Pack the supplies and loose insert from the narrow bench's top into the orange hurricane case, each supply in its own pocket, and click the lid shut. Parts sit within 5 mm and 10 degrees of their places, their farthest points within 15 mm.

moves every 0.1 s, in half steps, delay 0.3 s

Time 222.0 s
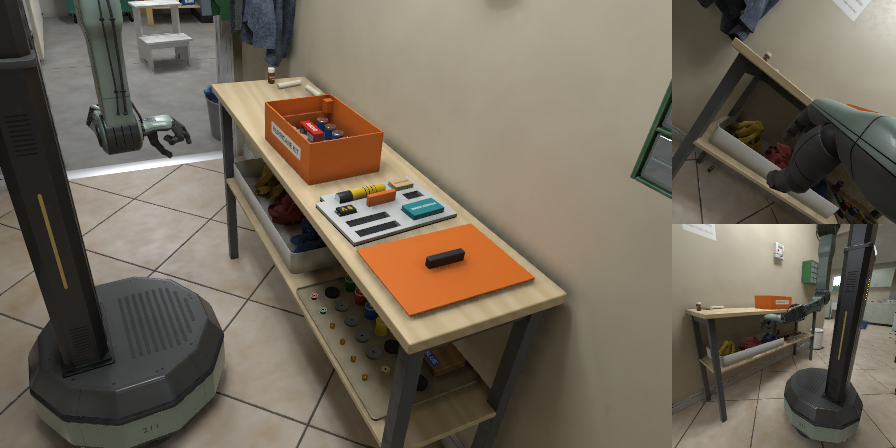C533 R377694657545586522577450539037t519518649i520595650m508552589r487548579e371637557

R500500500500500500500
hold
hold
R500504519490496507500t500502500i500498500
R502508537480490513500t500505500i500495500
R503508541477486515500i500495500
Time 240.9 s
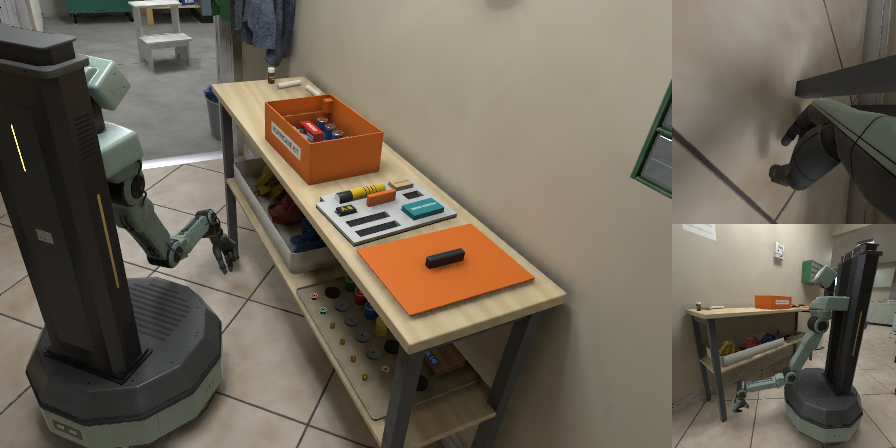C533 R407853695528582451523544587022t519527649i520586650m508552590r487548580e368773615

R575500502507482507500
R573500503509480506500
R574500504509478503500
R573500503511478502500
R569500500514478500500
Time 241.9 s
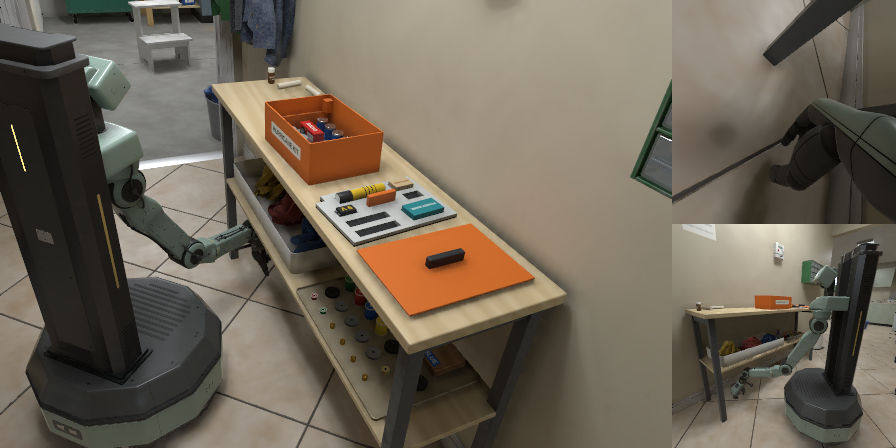C533 R447854698537591481484526595023t519527649i520586650m508552590r487548580e387770613

R532498498525490491500
R528498499523492492500
R523498499521492491500
R513498499511496495500
hold
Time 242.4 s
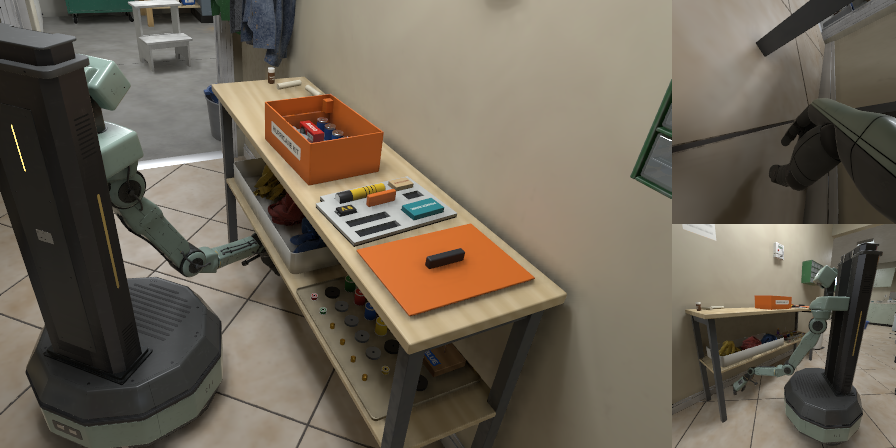C533 R458852698545589507473506596023t519527649i520586650m508552590r487548580e389773606

hold
hold
R500500500
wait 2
B503500500
B513500500
B526500500
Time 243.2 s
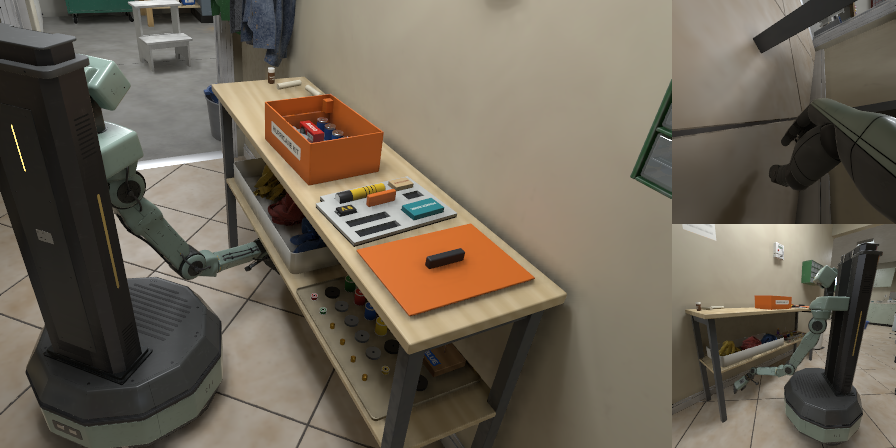C533 R460852698548587514471500596023t519527649i520586650m508552590r487548580e389774603

R500504500500500500500 B537500500
R500502500 B545500500
B550500499
B551500499
B548500500
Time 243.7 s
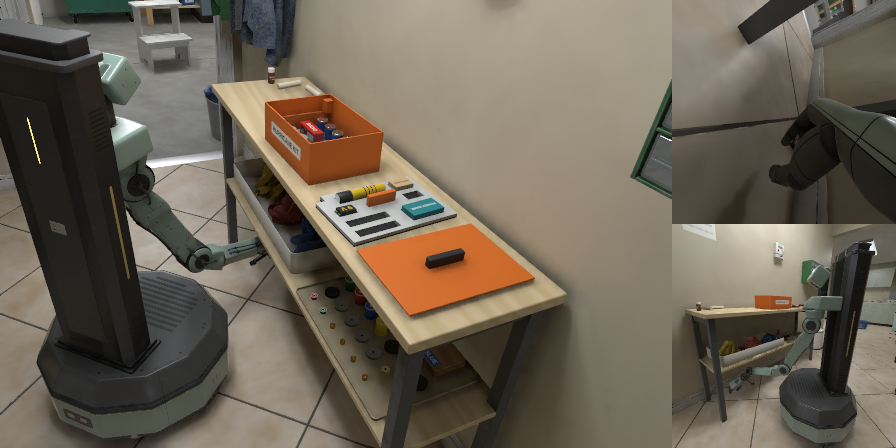C533 R465852710548587515471500596023t519527649i520586650m508552590r487548580e393774613

B541500500
B532500500
B519500500
hold
hold
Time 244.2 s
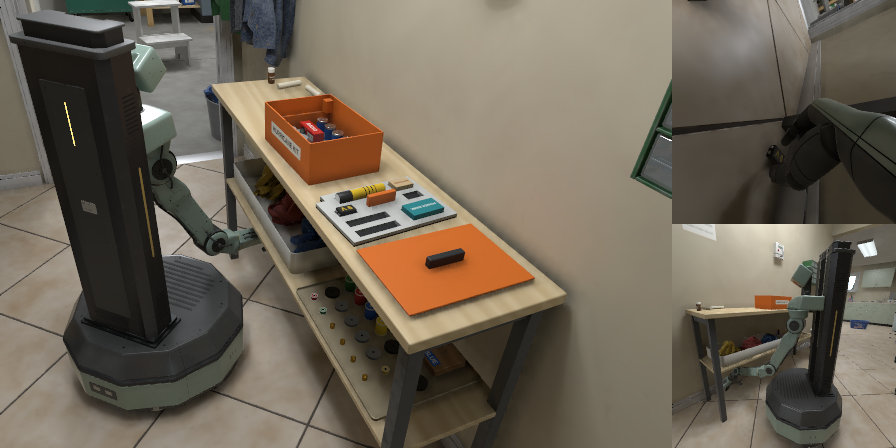C533 R474852734548587514471500596023t519527649i520586650m508552590r487548580e403774638

hold
hold
hold
R514512507500496500500
R528524513500494500500
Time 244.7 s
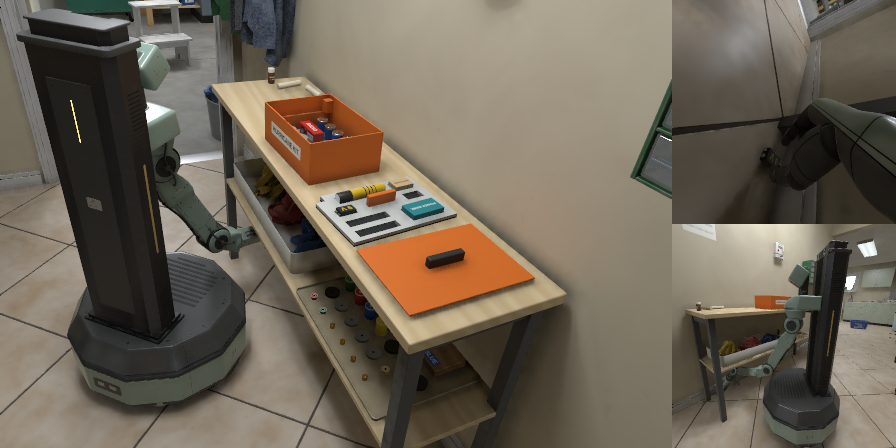C533 R475852737548587514471500596023t519527649i520586650m508552590r487548580e404774642

R523532509500496500500
R509534503
R503522501
hold
hold
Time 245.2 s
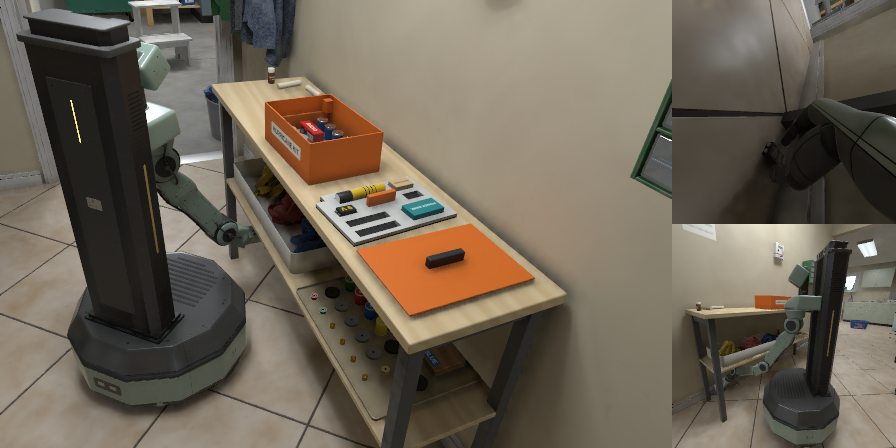C533 R480858739547587516469500595023t519527649i520586650m508552590r487548580e411769647

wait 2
Rt500503500i500497500
Rt500502500i500498500m500500499
Rt501507499i501494499m500500498r500500498
Rt500502500i500499500m500501500r500499500
Rt500502500i500497500r500500499
Rt500506499i500493499m500500498r500500498
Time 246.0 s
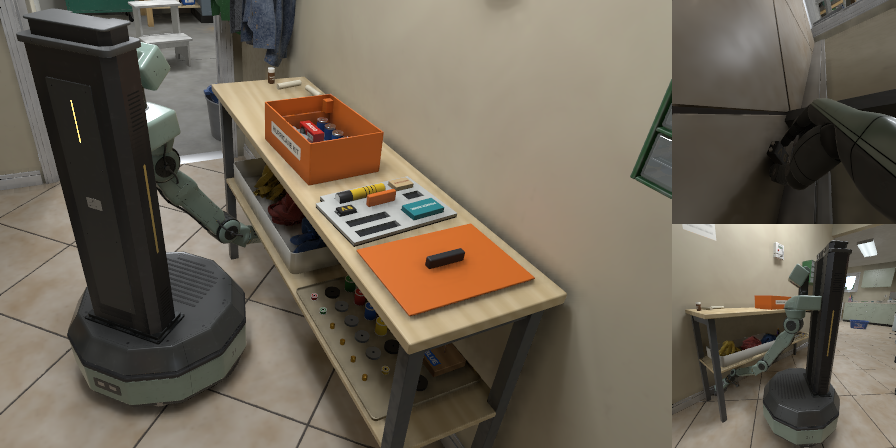C533 R480860739547587516469500595020t519528649i520584650m508552590r487548580e413767649

Rt500499500i499500500m499500500r500500501
Ri500502500r500500501
Rt500498501i500502501m500500502
Rt500505499i501495499m500500499r500501499
Rt500500501i499500500m500500501r500500501
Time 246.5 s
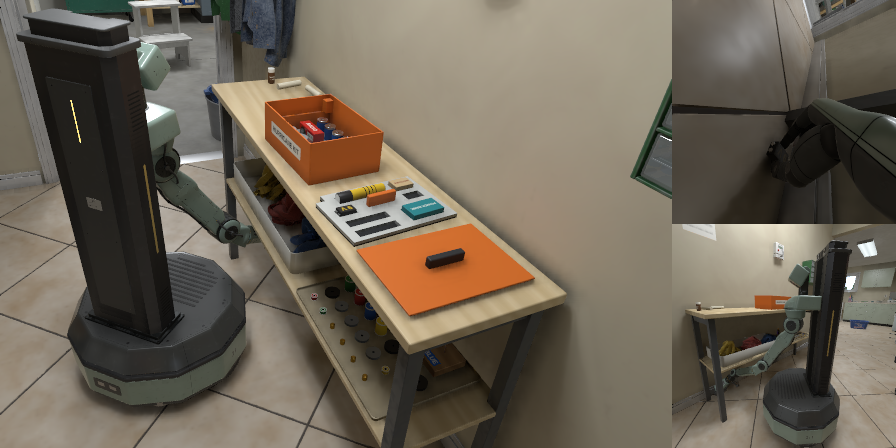C533 R480860739547587516469500595012t520534648i521578649m508552588r487548578e413767649

Rt500502500i500498500r500500501
Rt500503501i500498501m500500501
Rt500505500
Ri500496500
Rt500504499i500496499m500500499r500500499
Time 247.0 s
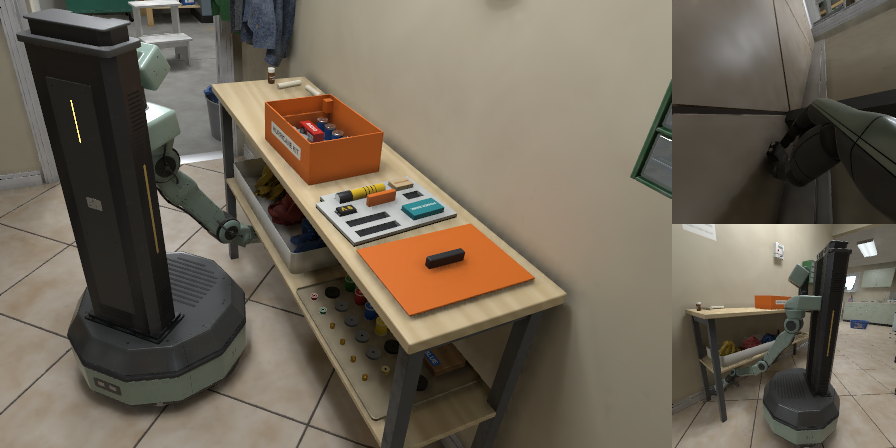C533 R480860739547587516469500595013t520533649i520579650m508552590r487548580e413767649

Rt500509497i501490497m500500496r500500497
Rt501515495i502485495r500500496
Rm500500496
Rt501515496i502485496m500500496r500500496
Rm500500496
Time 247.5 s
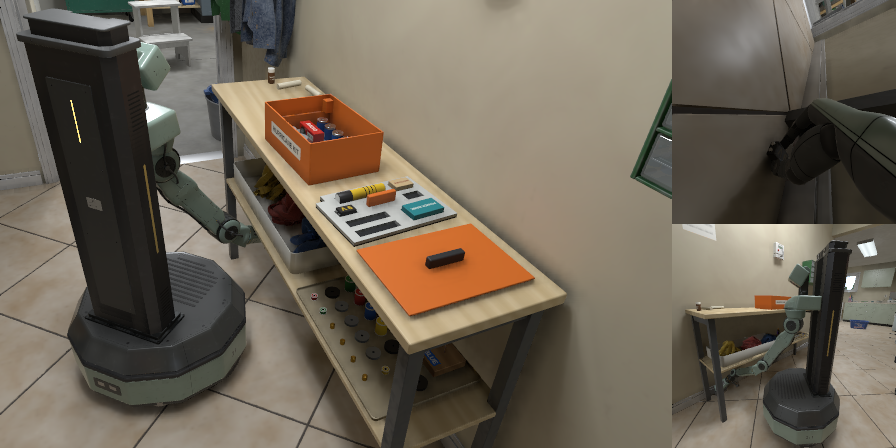C533 R480860739547587516469500595009t520536649i521576650m508553587r487548578e413767649

Rm500500496r500500497
Rm500500496r500501497
R497496499
R497488499m500500496r500501497
R493480497
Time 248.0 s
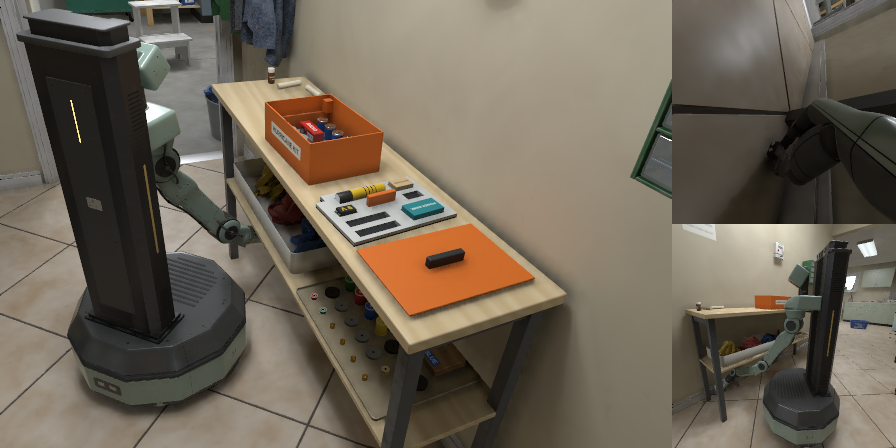C533 R480860739547587516469500595009t519536648i521576650m508553581r487548573e413767649

R490472495t502515496m500501497r500501497
R487470494
R486472493
R488480493r500501499
hold
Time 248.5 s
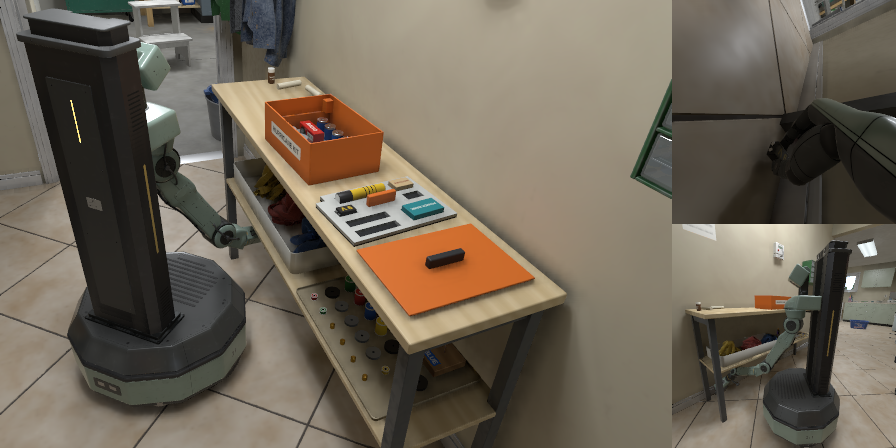C533 R478854738547587516469500595009t520536648i521576650m508553576r487550569e409771646

hold
hold
R500498500
hold
hold
hold
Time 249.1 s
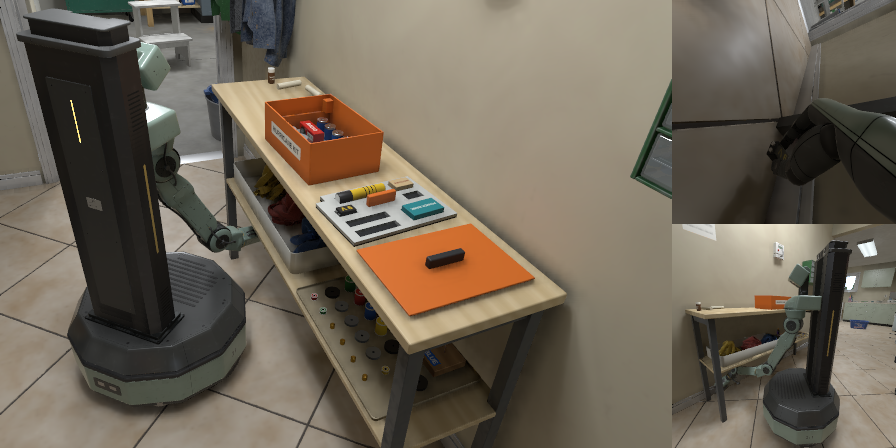C533 R476851737547587516469500595009t520536648i521576650m508554576r487551568e405773642

B493500500
B481500500
B468500500
B459500500
B452500500
B449500500
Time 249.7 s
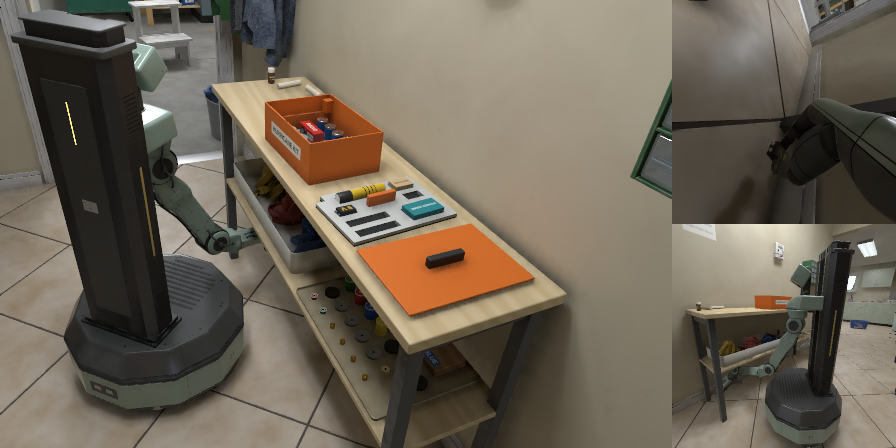C533 R474851732547587516469500595009t520536648i521576650m508554576r487551568e404773639

B449500501
B453500501
B461500500
B472500500
B484500500
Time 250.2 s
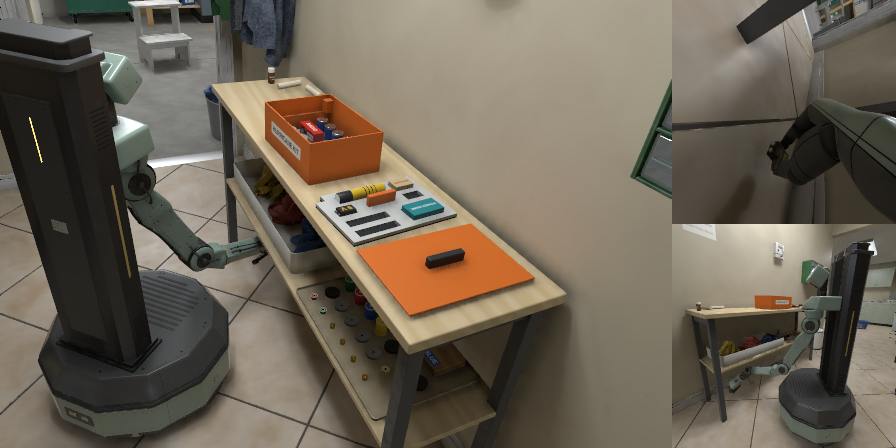C533 R464851707547587516468500595009t520536648i521576650m508554576r487551568e394773614

hold
hold
hold
hold
R488500500491504504500
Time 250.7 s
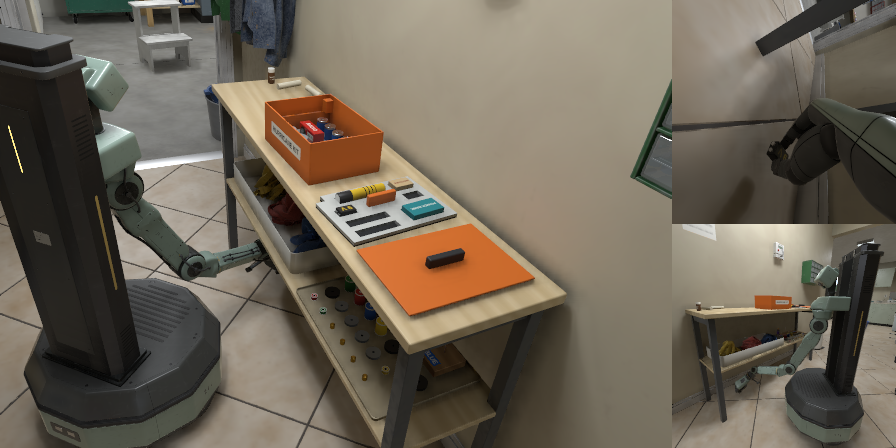C533 R460851697547587516468500595009t520536648i521576650m508554576r487551568e389773602

R476500504478508507500
R472498504474510507500
R471500502475512509500
R469500503477514508500
R463500505477516508500
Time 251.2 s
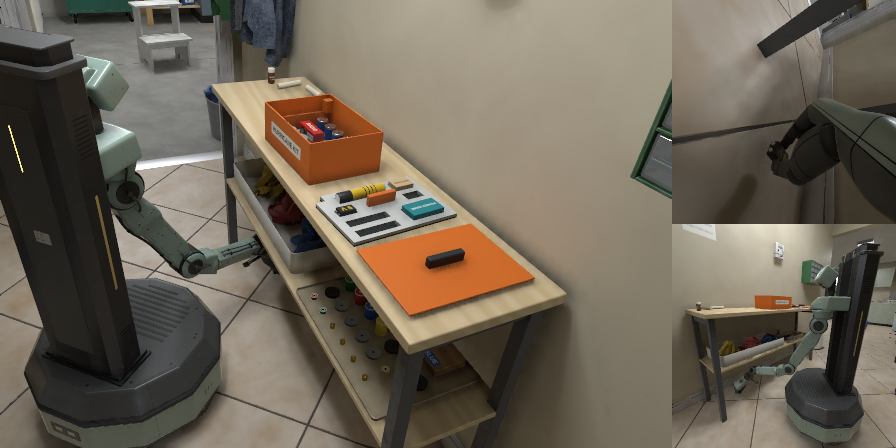C533 R457851697545589505472509596009t520536648i521576650m508554576r487551568e389773604

R454500503478518507500
R450500504479520504500
R441500500481522503500
R433498500484522501500
R426500500487522499500
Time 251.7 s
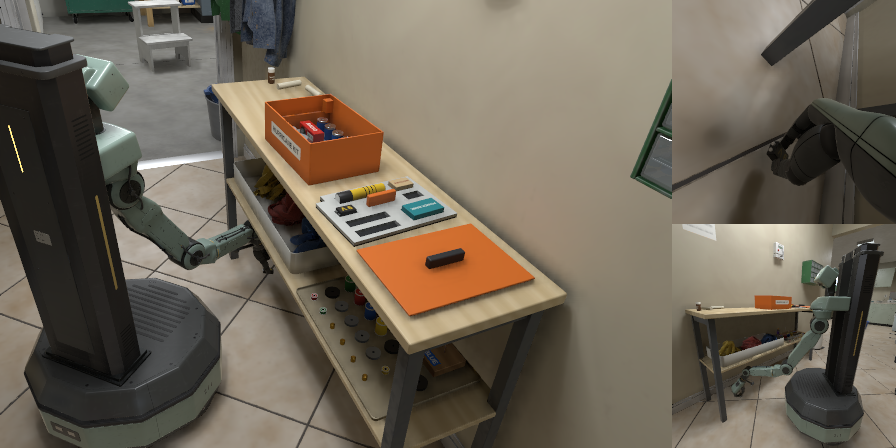C533 R446852697537591479485528595009t520536648i521576650m508554576r487551568e387770612

R422500498491522497500
R422498498492522495500
R422498498494520494500
R420500497493520493500
R421498499493520493500
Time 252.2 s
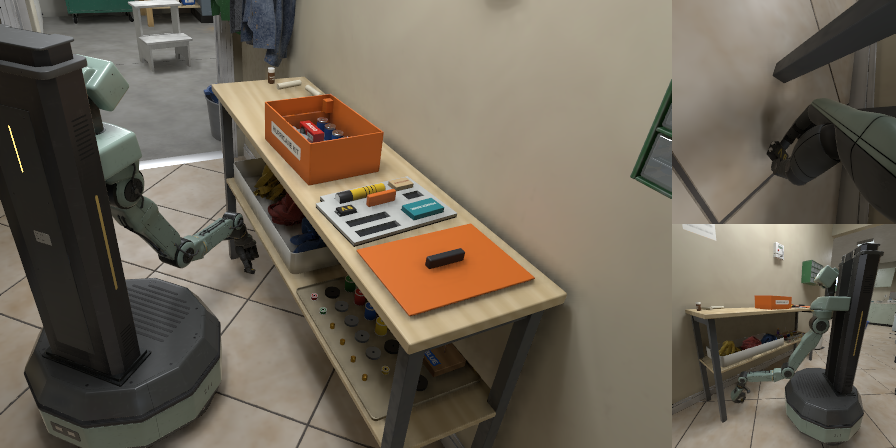C533 R426851696531587460506540592009t520537648i521576650m508554576r487551568e378771614

R422498498494520494500
R422500498492520495500
R421500499492520495500
R421498499492520495500
R425498498492520495500
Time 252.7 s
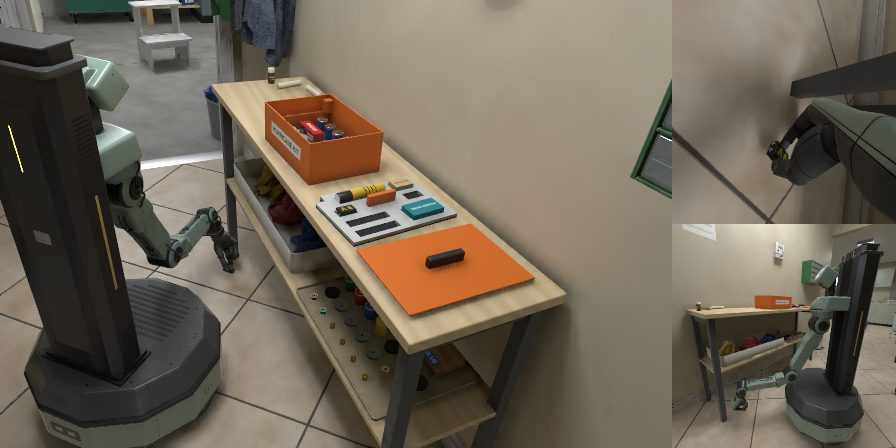C533 R404851695527582450526544586009t520537648i521576650m508554576r487551568e368773615

R425498498491518497500
R432498499492516498500
R447498499494514499500
R470500498497508499500
hold
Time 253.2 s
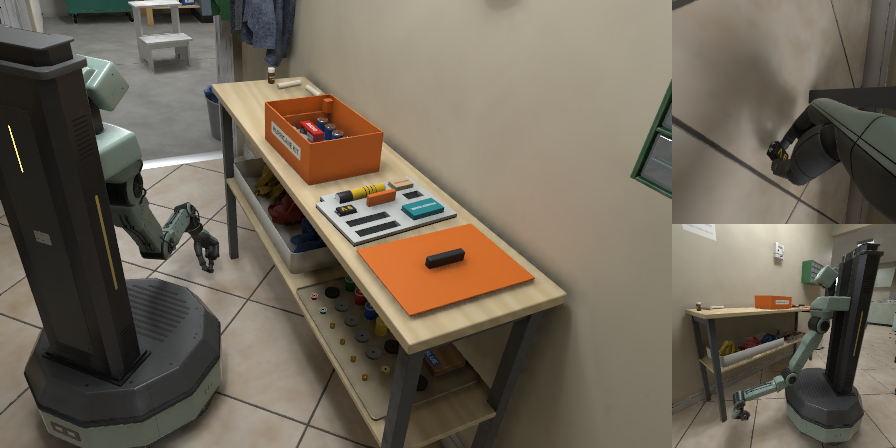C533 R382850694521576439543549576009t520537648i521576650m508554576r487551568e360770621

hold
R500500500
hold
R500496500
R500490500e499490503
R500484500e499480503
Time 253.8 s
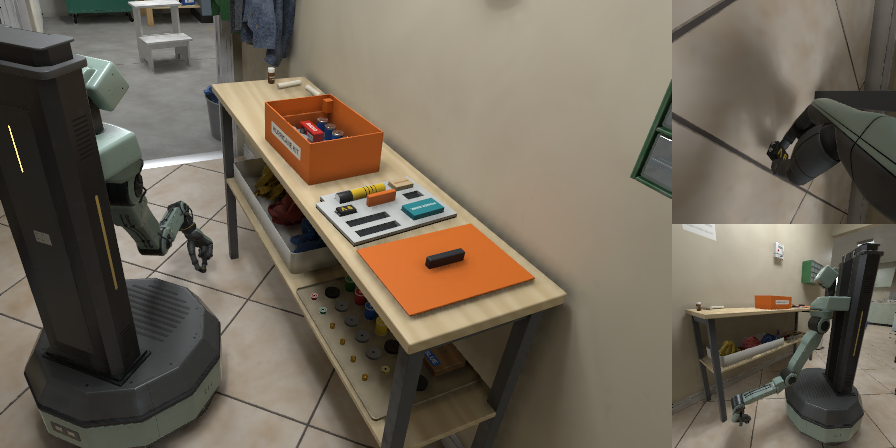C533 R376850694518575437547550573009t520537648i521576650m508554576r487551568e357768624

R500478500e499474503
R500472500e499470503
R500466500e499466503
R500460500e499460503
R500456500e500458500
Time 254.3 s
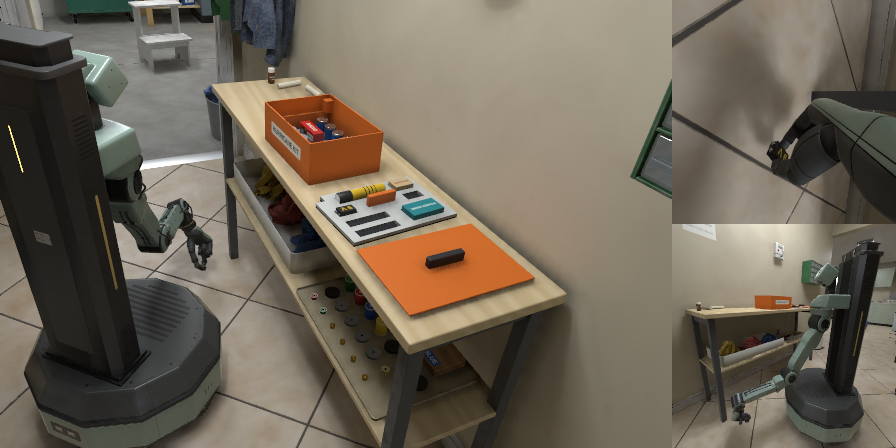C533 R376847694518575437547550573009t520537648i521576650m508554576r487551568e357765624

R500450500e500458500
R500446500e499458498
R500450500e500458500
R500456500e499458503
R500460500e499458503
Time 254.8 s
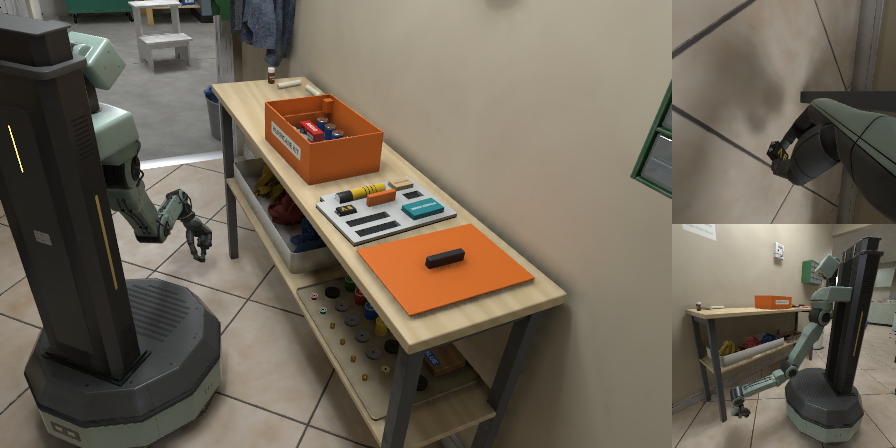C533 R376835694518575437547550573009t520537648i521576650m508554576r487551568e357754624

R500458500e499458503
R500458500e499458503
R500458500e499458503
R500458500e499458503
R500456500e498458501
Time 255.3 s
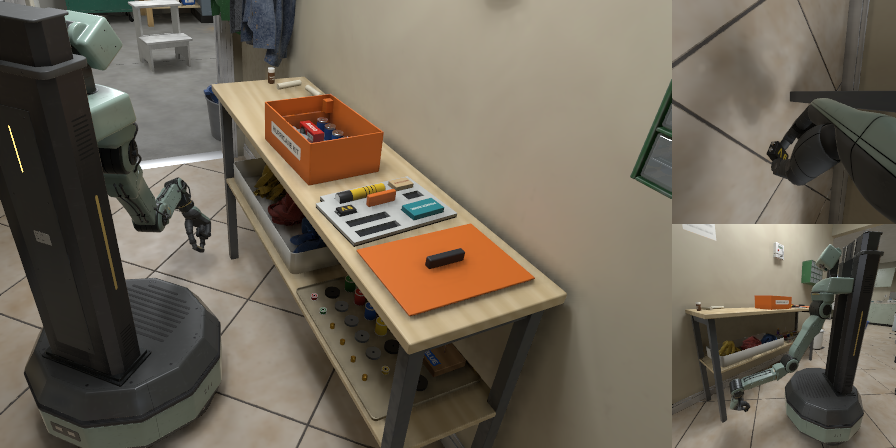C533 R376822694518575437547550573009t520537648i521576650m508554576r487551568e357742623

R500458500e499458503
R500458500e499458503
R500458500e499458503
R500456500e498458501
R500460500e499458503
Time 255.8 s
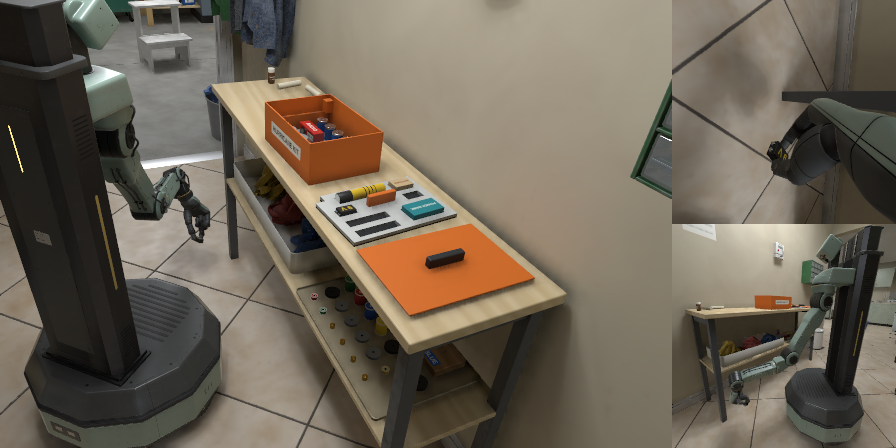C533 R376810694518575437547550573009t520537648i521576650m508554576r487551568e357730623

R500462500e499458503
R500458500e499458503
R500458500e498458501
R500456500e500458500
R500456500e500458500
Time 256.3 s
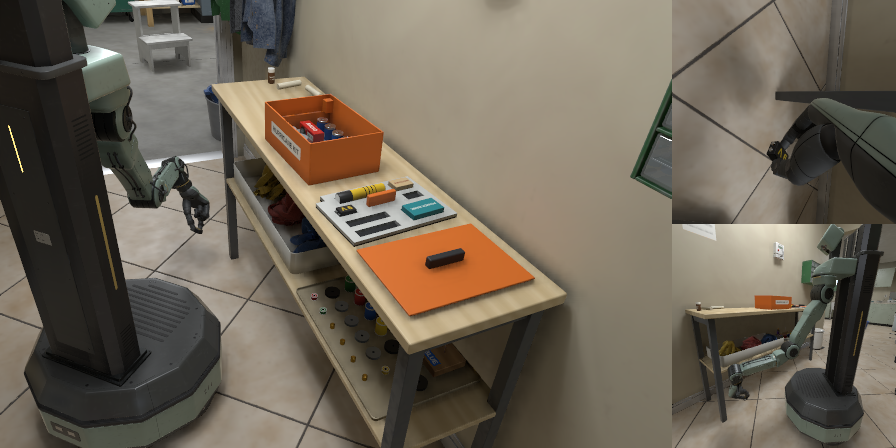C533 R376799694518575437547550573009t520537648i521576650m508554576r487551568e357719624

R500458500e499458503
R499458498e499458503
R500456500e498458501
R500458500e501458502
R500458500e499458503
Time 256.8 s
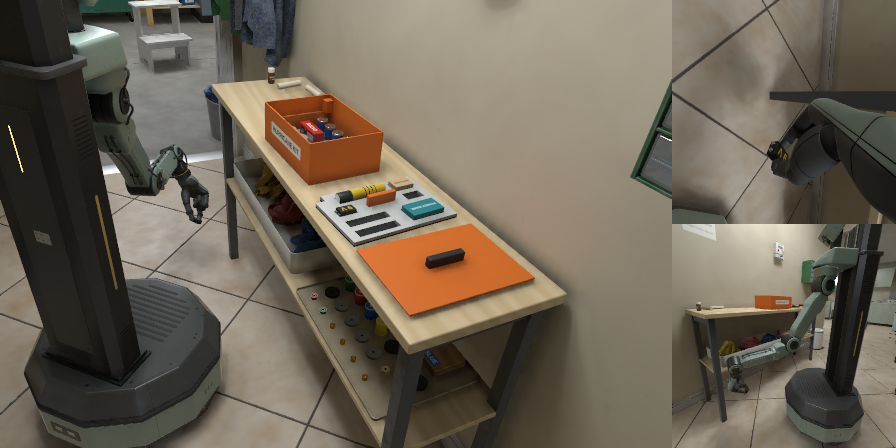C533 R376787694518575437547550573009t520537648i521576650m508554576r487551568e357707624

R500458500e499458503
R500460500e499458503
R500460500e499458503
R500458500e499458503
R500456500e500458500
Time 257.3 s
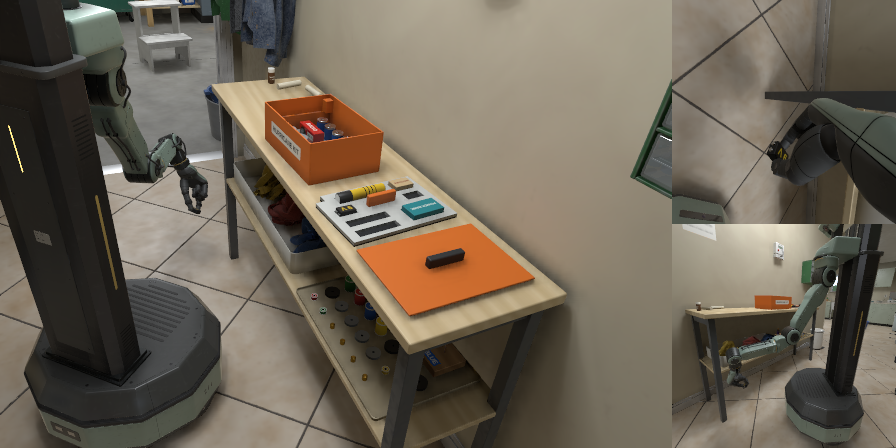C533 R376775694518575437547550573009t520537648i521576650m508554576r487551568e357695623

R502456499e500458500
R502458499e499458503
R500458500e499458503
R498458501e499458503
R500464500e499458503
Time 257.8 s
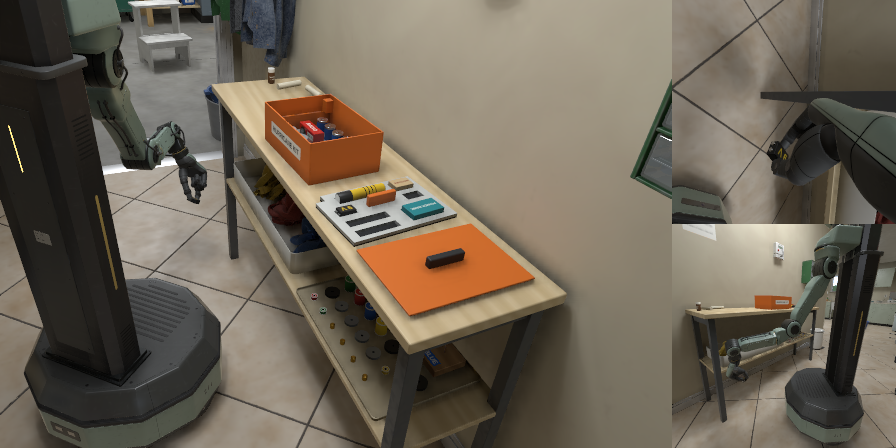C533 R376763694518575437547550573009t520537648i521576650m508554576r487551568e357683623

R500470500e499456506
R500476500e500466504
R500482500e499480503
R499488498e500492500
hold
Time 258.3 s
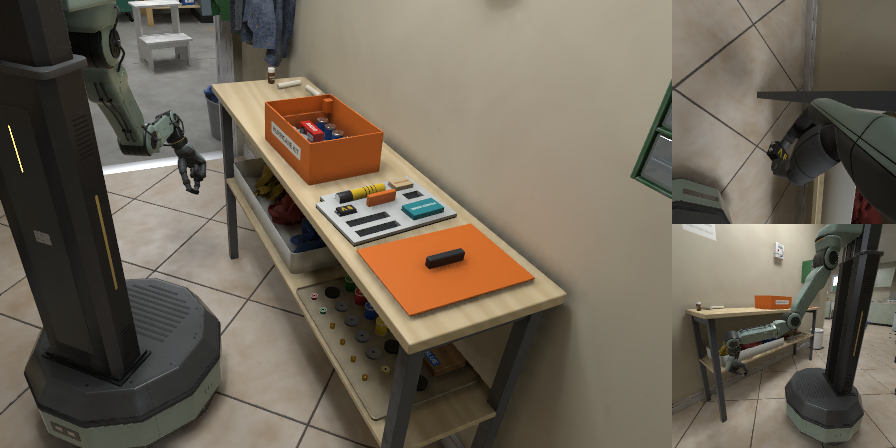C533 R376753694518575437547550573009t520537648i521576650m508554576r487551568e357671624

R500498500
hold
Rt501514497i502484495
hold
hold
R500492500
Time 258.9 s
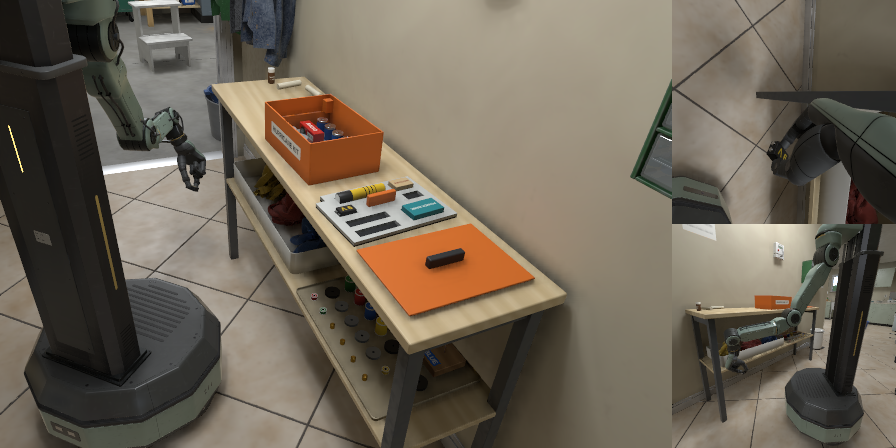C533 R376750694518575437547550573009t520537648i521576650m508554576r487551568e357668624

R500482500e499482503
R500472500e499466503
R500462500e499458503
R501454497e500458500
R500446500e500458500
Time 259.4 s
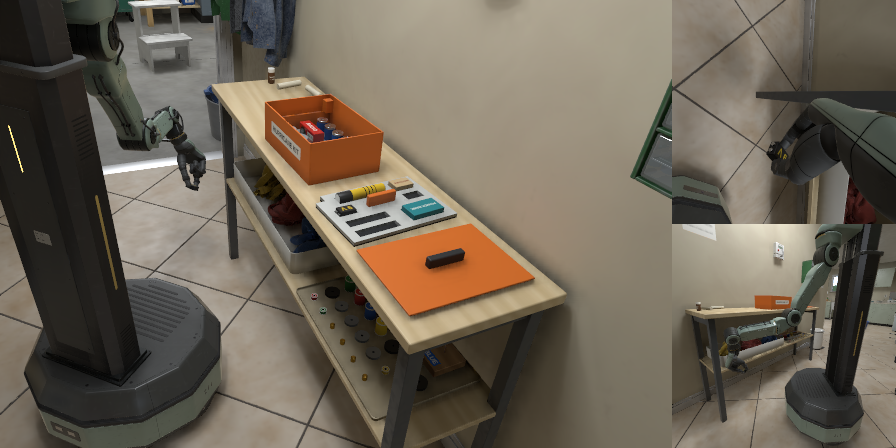C533 R376748694518575437547550573009t520536649i521576650m508554576r487551568e357667624

R500446500e500458500
R500452500e498458501
R500458500e499456503
R500456500e499456503
R500454500e499456503
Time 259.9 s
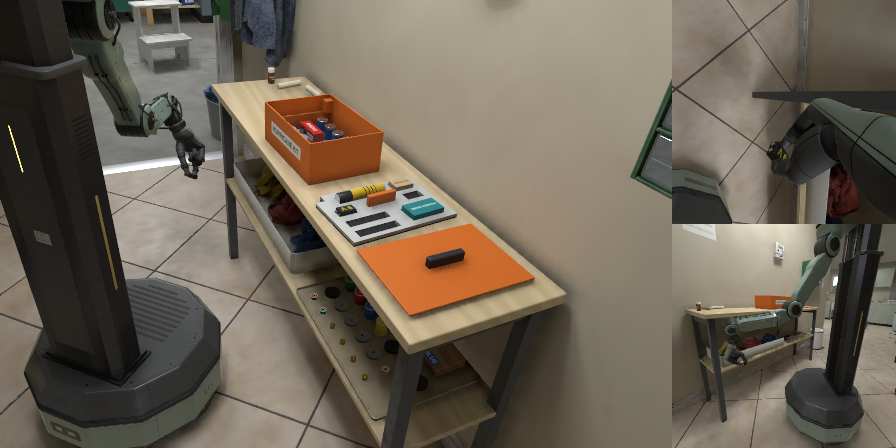C533 R376735694518575437547550573009t520536649i521576650m508554576r487551568e357655623

R500456500e499456503
R500456500e499456503
R500458500e499456503
R500458500e499456503
R500458500e499456503
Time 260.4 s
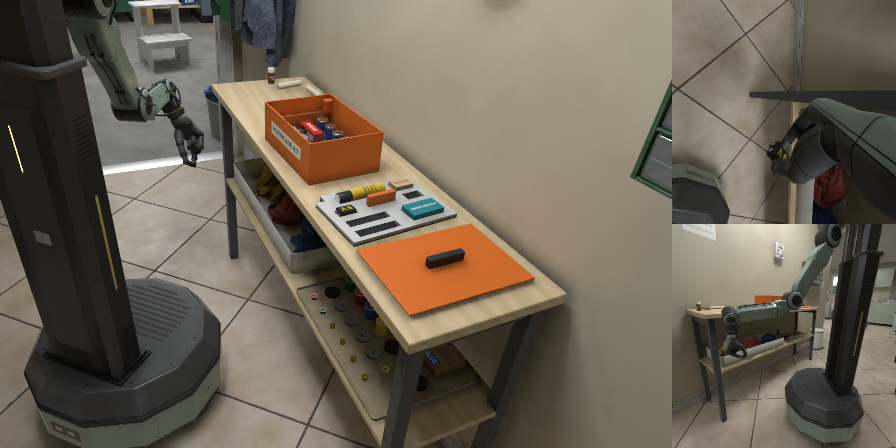C533 R376723694518575437547550573009t520536649i521576650m508554576r487551568e357643623

R500454500e499456503
R500454500e499456503
R500460500e499456503
R500468500e499456506
R500478500e500466504
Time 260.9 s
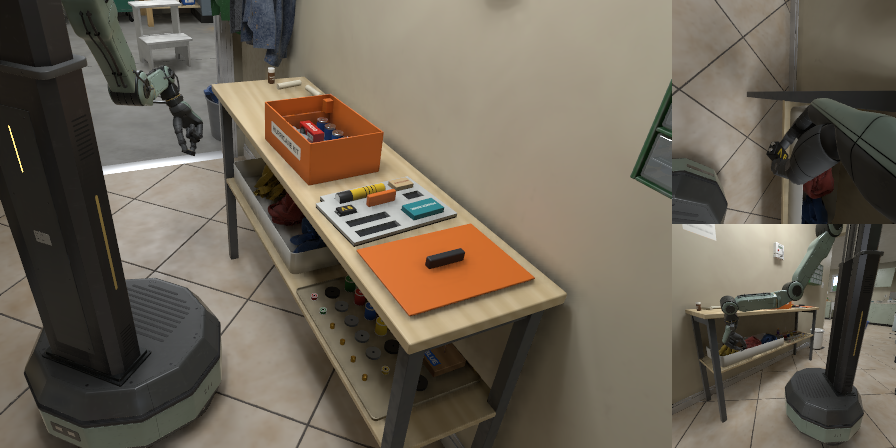C533 R376711694518575437547550573009t520536649i521576650m508554576r487551568e357631624

R500488500
hold
hold
hold
R503462498502502496500
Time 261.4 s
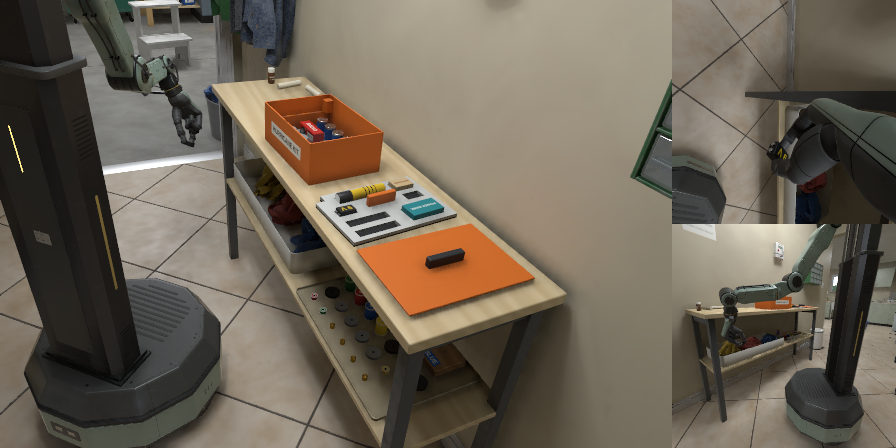C533 R376703694518575437547550573009t520536649i521576650m508554576r487551568e357621624

R505424497506502494500
R507402496508502495500
R508396495510504493500
R509394496509504492500
R511396498511504491500
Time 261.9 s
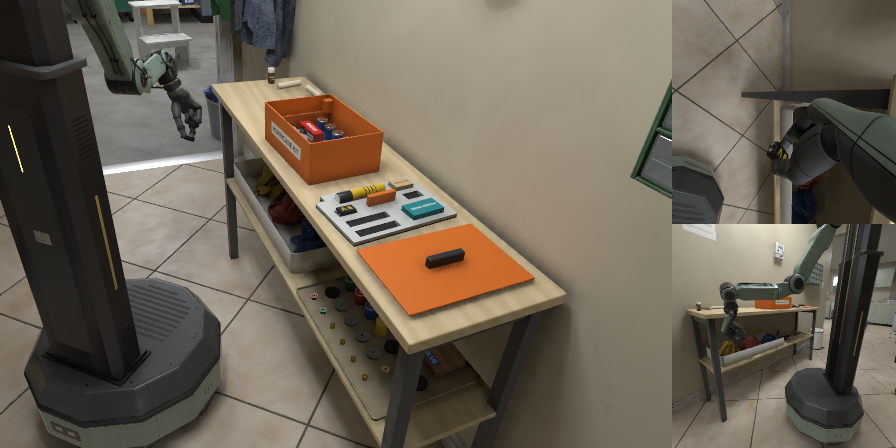C533 R377695694519577439549547573009t520536649i521576650m508554576r487551568e357624620

R512396497511506491500
R517396494511506491500
R526396493511504488500
R534402490511506488500
R547408488511506488500
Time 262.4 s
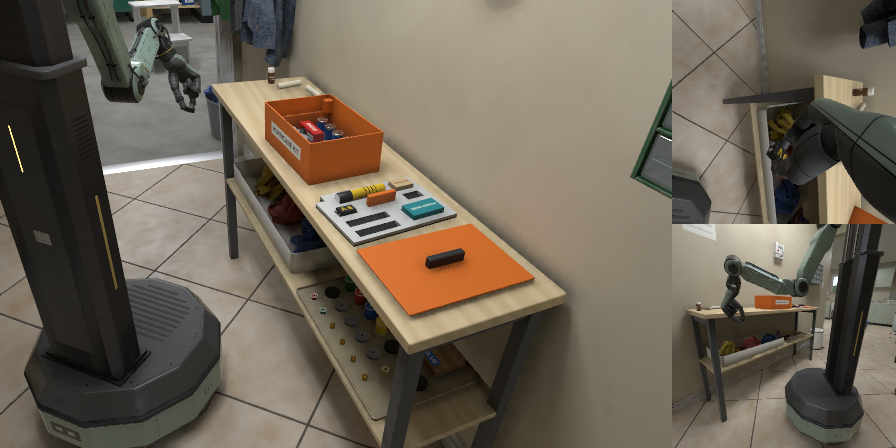C533 R380667693522582447555534576009t520536649i521576650m508554576r487551568e356627615

R561414487511504488500
R571428485511504488500
R580440484512506490500
R588454481511506491500
R594466480510504489500
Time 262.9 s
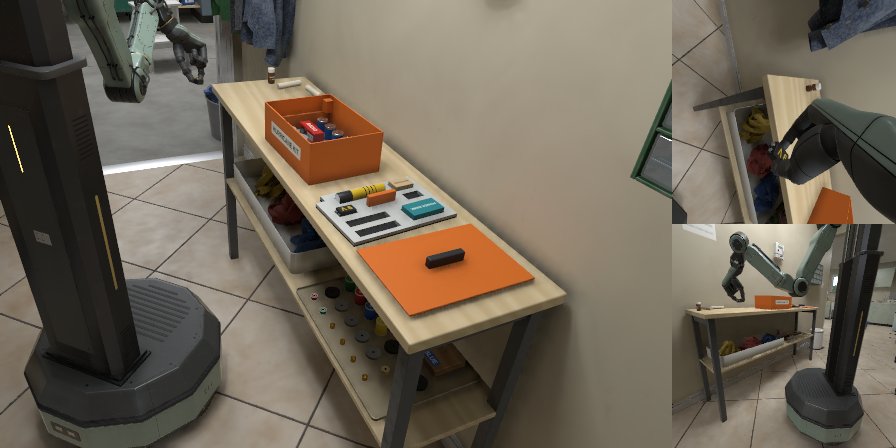C533 R391641691529585457561518577009t520536649i521576650m508554576r487551568e358626615

R597480480510502489500
R600488481508502490500
R601494480506502494500
R600496481
R598496482501500497500
